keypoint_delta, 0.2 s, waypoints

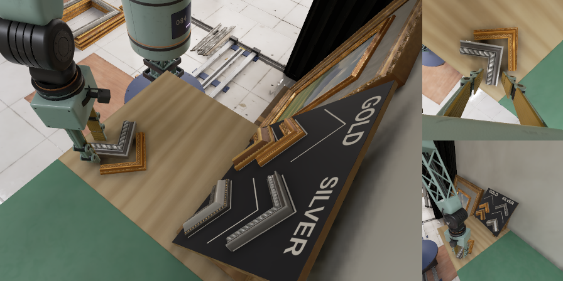R -264 657 378, 0 100 0, -4 0 -100, 58. Base. Camera 687, 7 85 53, 100 -8 0

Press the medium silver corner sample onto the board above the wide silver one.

R500503501500501498500500498 B500500500
